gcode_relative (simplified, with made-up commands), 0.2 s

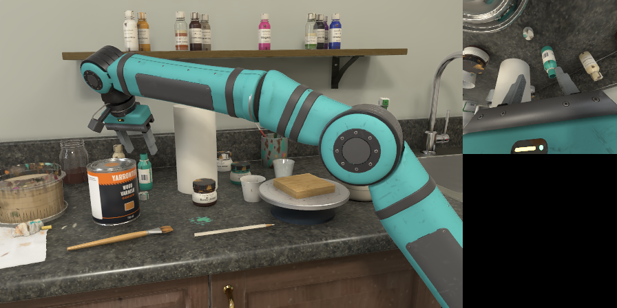R 790 545 128, 34 -31 -89, 67 75 0, 61. Camera -156 655 337, 91 -34 -24, -36 -93 -2

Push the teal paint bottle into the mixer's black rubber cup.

G91 G1 X15.1 Y6.7 Z-1.8 A-0.5 B-0.8 C-1.5 S60.8
